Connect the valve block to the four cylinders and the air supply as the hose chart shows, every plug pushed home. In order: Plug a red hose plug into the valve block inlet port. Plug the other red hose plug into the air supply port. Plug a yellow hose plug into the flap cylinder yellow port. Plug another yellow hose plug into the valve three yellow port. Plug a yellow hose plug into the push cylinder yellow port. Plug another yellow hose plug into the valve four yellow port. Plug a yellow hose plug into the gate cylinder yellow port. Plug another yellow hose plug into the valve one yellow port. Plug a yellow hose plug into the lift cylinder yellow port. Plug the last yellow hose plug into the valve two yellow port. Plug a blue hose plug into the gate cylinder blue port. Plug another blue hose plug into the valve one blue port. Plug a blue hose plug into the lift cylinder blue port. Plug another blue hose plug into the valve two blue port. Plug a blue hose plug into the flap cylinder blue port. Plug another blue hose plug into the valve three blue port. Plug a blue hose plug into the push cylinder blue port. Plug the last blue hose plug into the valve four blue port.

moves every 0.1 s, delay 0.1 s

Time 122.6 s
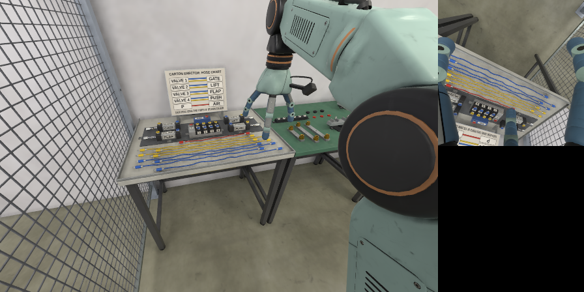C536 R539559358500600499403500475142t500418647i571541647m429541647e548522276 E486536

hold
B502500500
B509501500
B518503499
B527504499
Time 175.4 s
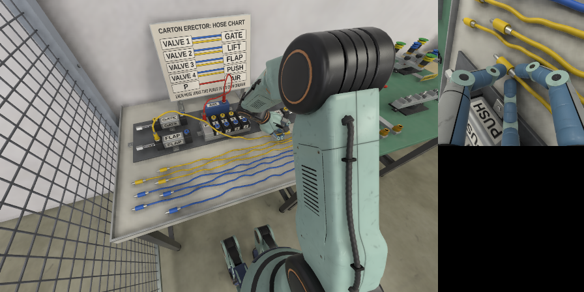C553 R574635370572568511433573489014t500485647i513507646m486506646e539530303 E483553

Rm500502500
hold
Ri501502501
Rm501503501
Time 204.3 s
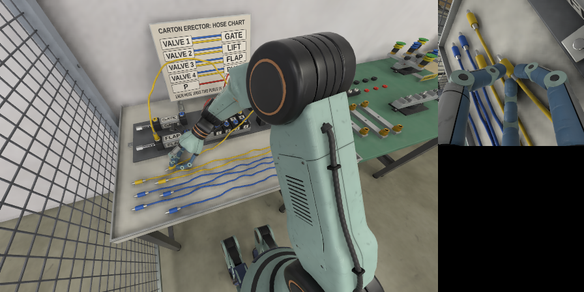C553 R460635328439568459557573538010t500483647i511505646m490505646e527531299 E483553

Rm517493489
Ri489499495m516496491
Ri488500495
Rt500501500m515498492
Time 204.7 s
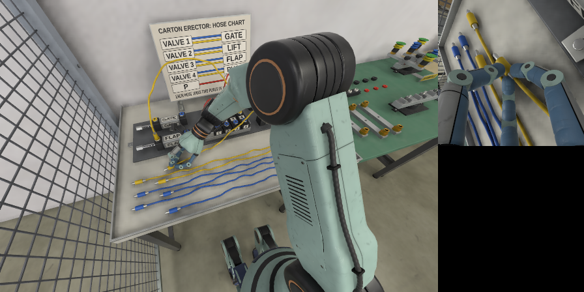C553 R460636328439568459557573538009t500482647i511501645m492501644e527531299 E483553

Rm514498492
hold
hold
R500495500
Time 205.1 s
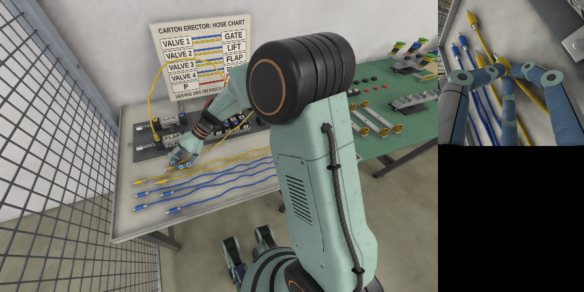C553 R460636328439568459557573538008t500483647i511502645m492501644e527531299 E483553

R500489500
R502482502502499500500
R505477504506497501500
R511471509512495502500
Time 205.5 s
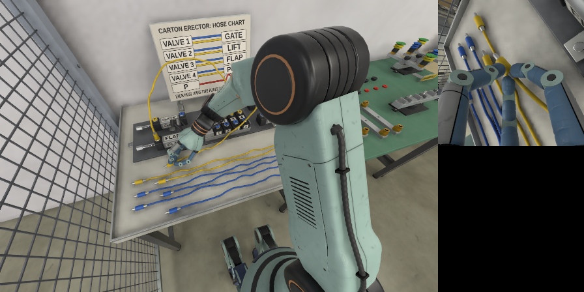C553 R461630328440569460556572540008t500483647i511502645m492501644e529529297 E483553

R516469512518493502500
R520467515522491502500
R522466517524490502500
R523467518525490502500
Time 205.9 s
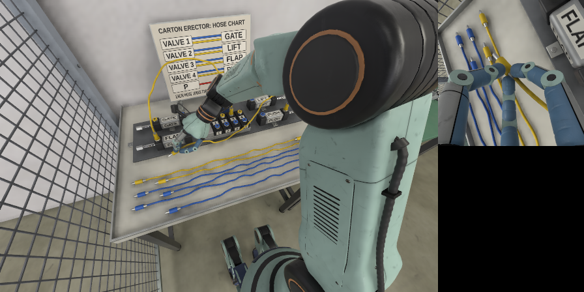C553 R468616335441576474548559565008t500483647i511502646m492501644e535520287 E483553

R523468519525489501500
R525474520525489499500
R528481523525489498500
R531488525524489496500
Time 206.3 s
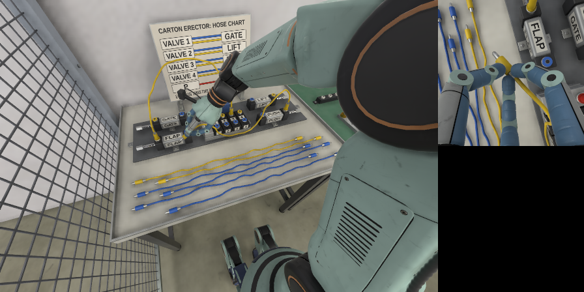C553 R479604344442581495534530589008t500483647i511502646m493500643e542513276 E483553

R532494526524488494500
R532497527524488493500
R533499528523488492500
R534499528523489491500
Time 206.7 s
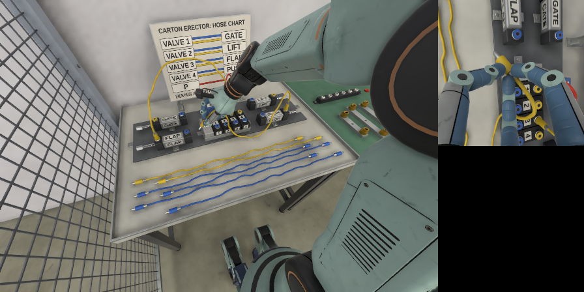C553 R493601356448584515517494598007t500483647i511502646m493500643e545511271 E483553

R534499528523489491500
R534498527523488489500
R534498527522489488500
R534498528522489487500
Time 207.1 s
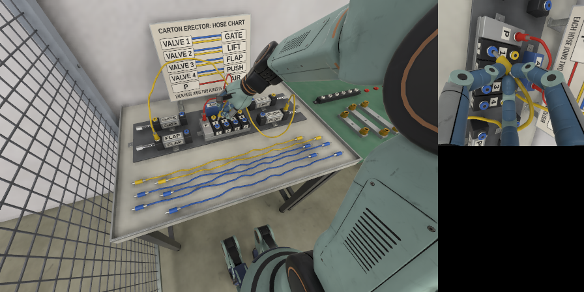C553 R508601369455582535496460591007t500483647i511502646m493500643e547511270 E483553

R533499527521489485500
R532500527520490485500
R530502526519491486500
R522507523515493489500
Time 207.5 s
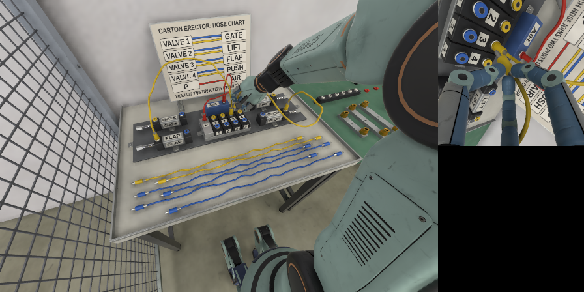C553 R523600382464577553472437573007t500483647i511503646m493500643e548511271 E483553

R514512519510495492500
R505514513505497495500
R500513507
R499507503
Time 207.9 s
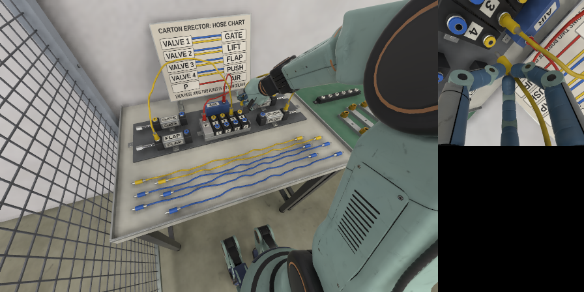C553 R528605389468574560461432562007t500483647i511503646m493500643e548513276 E483553

R499502501501501500500
R500500500
R500500499500500500500
hold
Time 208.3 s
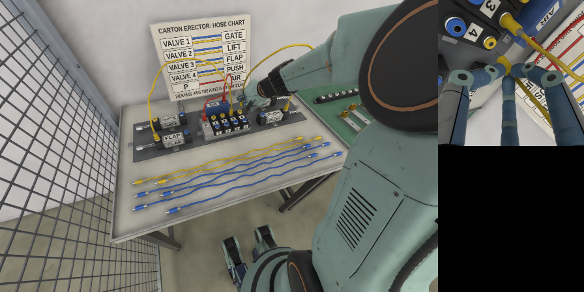C553 R528606389469573561461432562007t500483647i511503646m493500643e548514278 E483553

hold
hold
hold
hold
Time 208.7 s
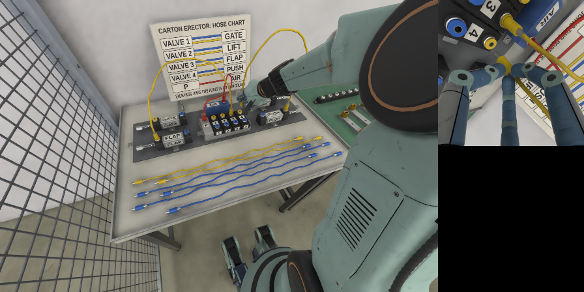C553 R528606389468573560461432562007t500483647i511503646m493500643e548514278 E483553

hold
hold
hold
hold
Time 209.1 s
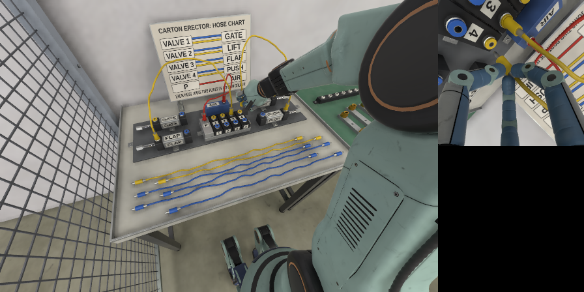C553 R528606389468573560461432562007t500483647i511503646m493500643e548514278 E483553

hold
hold
R499502500501499500500
R498504500502499500500
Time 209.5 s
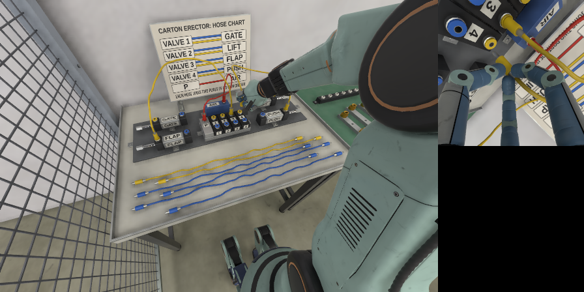C553 R528606389468573560461432562007t500483647i511503646m493500643e548514278 E483553

R499505500503499501500
R499506500503498500500
R500506500503498500500
R500506500502499500500
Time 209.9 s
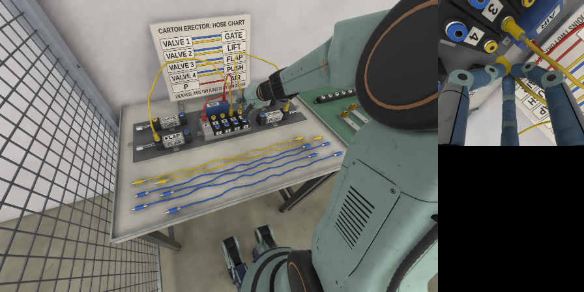C553 R527609389467571562460429558007t500483647i511503646m493500643e548514279 E483553

R500506499
R500505499501500500500
R500505500
R500505500
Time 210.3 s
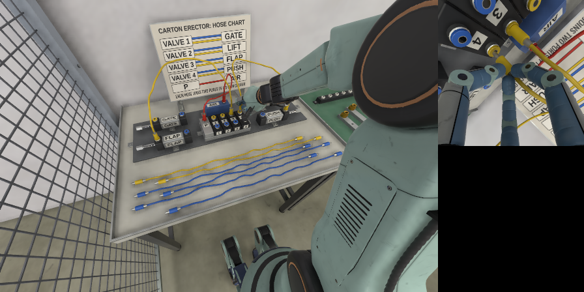C553 R527611389466569564459428557007t500483647i511503646m493500643e548515280 E483553

R500506499
R500507499
R500508499i488496494m513495492
R500510499i488494494
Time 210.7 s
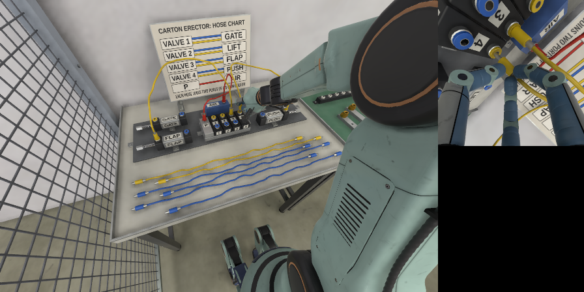C553 R527612389466569564460428556009t500483647i511506646m493504644e548515281 E483553

R501511499
R500499501499500500500i489491493m513490491
Ri489492494m513491492
hold
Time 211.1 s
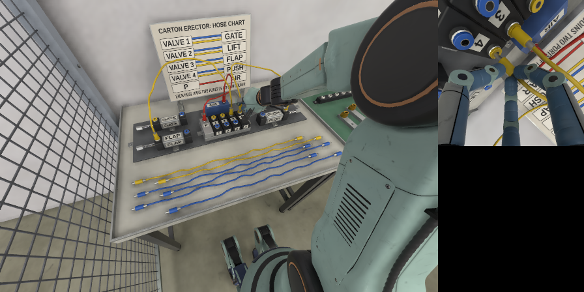C553 R527611389466568564460427556008t500483647i510504646m493502644e548515280 E483553

hold
hold
hold
hold
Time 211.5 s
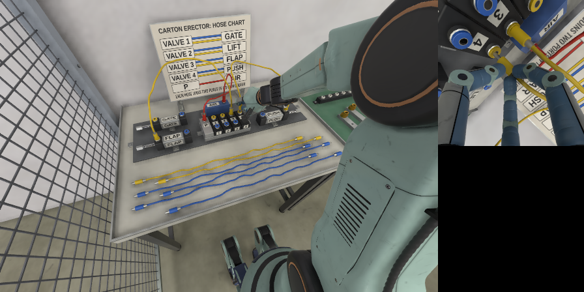C553 R527612389466569564460428556008t500483647i511505646m493503644e548515280 E483553

R500500499
R500497499
R500495500
R500494500
